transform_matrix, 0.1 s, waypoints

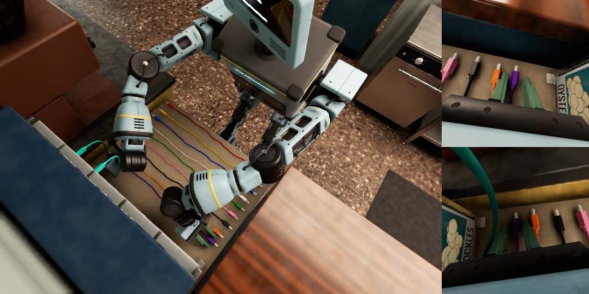R 649 -283 16, 5 -69 -72, -100 -9 1, 28. L 655 197 16, 1 72 -69, 100 -2 -1, 28. Base. Camera 734 234 899, -39 -23 -89, -61 79 7
right matrix: 0.074 -0.996 0.054 0.649 -0.716 -0.091 -0.692 -0.283 0.695 0.012 -0.719 0.016; gripper: 0.028
left matrix: 0.020 1.000 0.010 0.655 0.692 -0.020 0.721 0.197 0.721 -0.007 -0.693 0.016; gripper: 0.028
base: 0.000 0.000 0.000

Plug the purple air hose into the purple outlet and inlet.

right matrix: 0.074 -0.996 0.054 0.649 -0.716 -0.091 -0.692 -0.283 0.694 0.012 -0.719 0.017
left matrix: 0.022 1.000 0.011 0.655 0.698 -0.023 0.716 0.197 0.716 -0.009 -0.698 0.016
